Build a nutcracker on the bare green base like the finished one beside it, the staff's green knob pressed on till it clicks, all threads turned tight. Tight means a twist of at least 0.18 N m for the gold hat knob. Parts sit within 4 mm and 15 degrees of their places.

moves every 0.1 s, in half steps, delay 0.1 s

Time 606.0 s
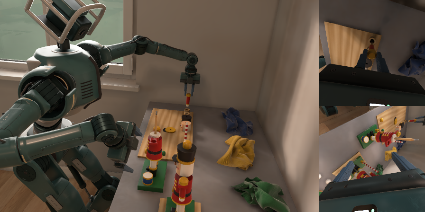C524 R487633448533573560519433572110e398603393 L550658643500600501599500488027e476587640

L469462406
L468468402e491474502
L468470402
L469472400
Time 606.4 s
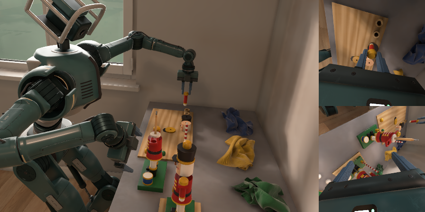C524 R487633448533573560519433572110e398603393 L543649621500600501599500488027e472580642

L469474400
L469476400e514478482
L466476402e514472478
L464476401
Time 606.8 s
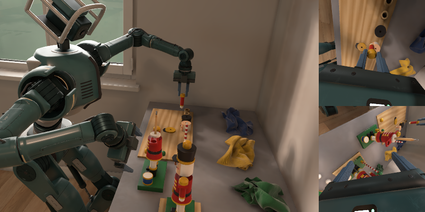C524 R487633448533573560519433572110e398603393 L536643600500600501599500488027e474575639

L464476401
L462476401
L460476402e524472462
L458476404e525470458
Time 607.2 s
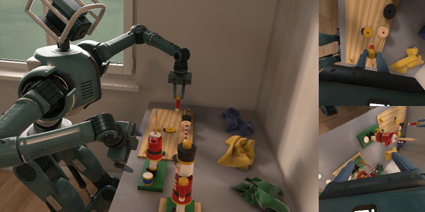C524 R487633448533573560519433572110e398603393 L528638578500600501599500488027e479570632

L457476406e525472454
L455478406e524474450
L454476403e523472443
L453476405e522472441
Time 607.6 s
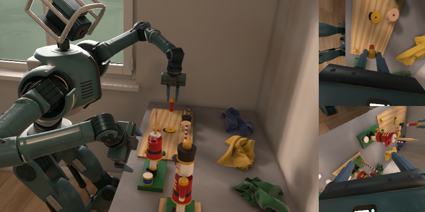C524 R487633448533573560519433572110e398603393 L519633558500600501599500489027e484564621

L453476407e521472437
L451478409e519474434
L449478408e516474430
L449478408e512474427
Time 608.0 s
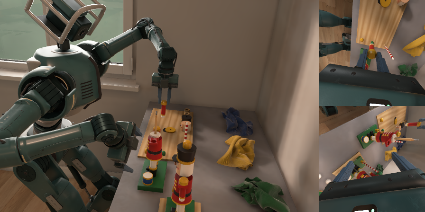C524 R487633448533573560519433572110e398603393 L510629541500600501599500489027e488559610

L446478410e507474422
L449478408e504476419
L451478407e500482414
L455480406e499486412
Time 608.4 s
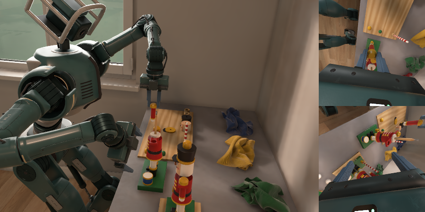C524 R487633448533573560519433572110e398603393 L498623518500600501599500489027e490553589

L462482403500502500500e495490409
L475486401e492498405
L491492402e489508408
L519502416e495520422
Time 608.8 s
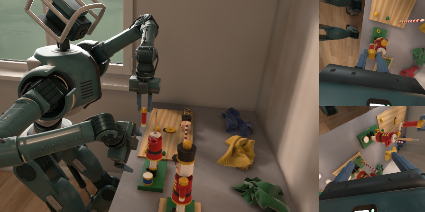C524 R487633448533573560519433572110e398603393 L491620500500600501599500488027e489552573

L542510433e500530437
L553514457498500500500e504530458
L551514477e505524476
L534508492
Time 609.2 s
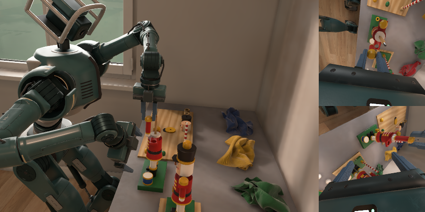C524 R487633448533573560519433572110e398603393 L500622485500600501599500488027e489558558

hold
hold
hold
hold
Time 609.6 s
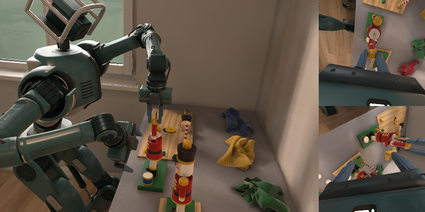C524 R487633448533573560519433572110e398603393 L502622485501600501599499488027e489559558

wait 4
L500502500
L500504498
L500506498
L500506498498500502500
L498508498
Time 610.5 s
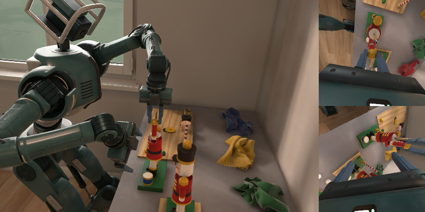C524 R487633448533573560519433572110e398603393 L502623484500600500599500488027e489560558

L500508498
L500510500
L500510500
L500512500
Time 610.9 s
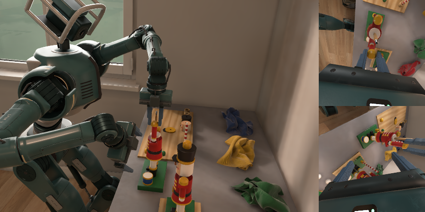C524 R487633448533573560519433572110e398603393 L502625484500600499599500488027e490560558

L500512500
L500510500
L500508500
L500508500
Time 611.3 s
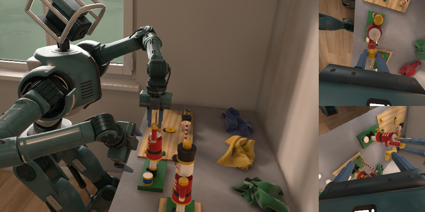C524 R487633448533573560519433572110e398603393 L502627484500600500599500488027e490562558

L500506500
L500506500
L500508500
L500506500
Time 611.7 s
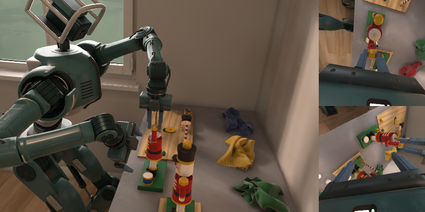C524 R487633448533573560519433572110e398603393 L502629484500600500599500488027e491562558

hold
hold
L500528500
L500552500e505518493
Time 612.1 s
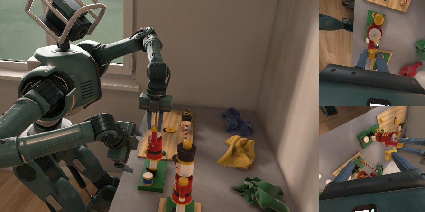C524 R487633448533573560519433572110e398603393 L503630484500600499599500488027e491564557

L500560500e505520493
L500550500
L498532500
hold
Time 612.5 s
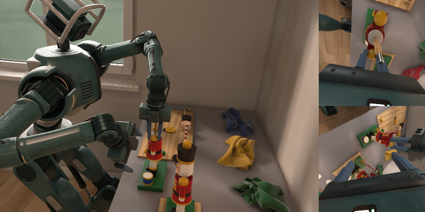C524 R487633448533573560519433572110e398603393 L502642484500600500599500488027e492568556

L500502500
hold
L500502500500500500512
hold
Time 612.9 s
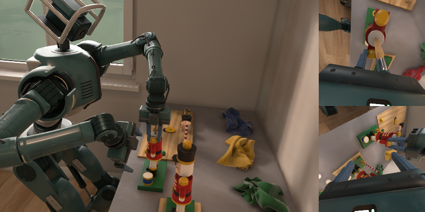C524 R487633448533573560519433572110e398603393 L502642484500600499599500488030e492568556

hold
hold
hold
hold
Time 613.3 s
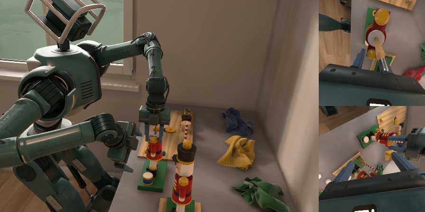C524 R487633448533573560519433572110e398603393 L502642484500600499599500488039e492568556

L502472502500492500500
L501440504500484500500
L502414513500476500500e486452518
L503404525500470500500e482444529
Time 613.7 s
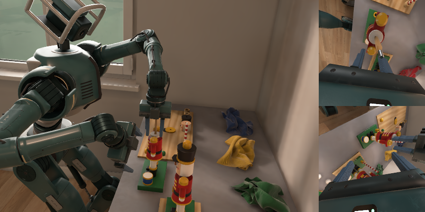C524 R487633448533573560519433572110e398603393 L502634485500600499600500495039e491565557

L508414544500470500500e487448546
L510438563502472502531e494460562
L514472582502470502500e501472578
L518504597500468500500e503482590
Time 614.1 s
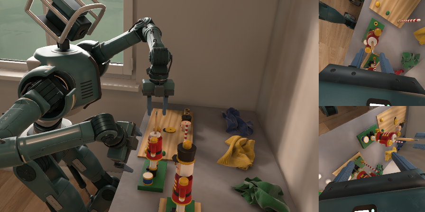C524 R487633448533573560519433571110e398603393 L504618495500600500598500517049e489554566

L519530602500468500500e505494591
L519542600500468500500e504502584
L520552596502468500500e503510578
L524554594502468500500e499512575
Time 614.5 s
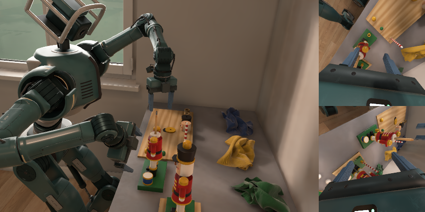C524 R487633448533573560519433571110e398603393 L509626519500600500590500543070e490553590

L527554593500468502500e496516571
L531552594500466500500e495518568
L535552592502466500500e494522564
L537552591502468500500e494524560
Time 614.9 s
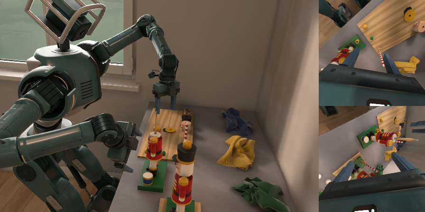C524 R487633448533573560519433571110e398603393 L515638539500600500577500564070e488557605

L540552589500468500500e496538562
L543550590500468500500e497552567
L546552588500466500500e498566563
L549550585502466500500e494558554
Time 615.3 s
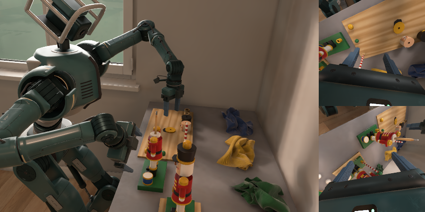C524 R487633448533573560519433572110e398603393 L522647556499600500562501579070e488564615

L551550583502468500500e493558547
L553550584500468500500
L550554585500468498500
L551556583500468498500
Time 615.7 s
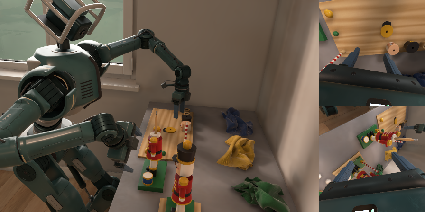C524 R487633448533573560519433572110e398603393 L533658574499600500541501591070e486576626

L548558579500466500500e496552520
L545560574500468500500e500550512
L533556560502474500500
L523544539502482498500
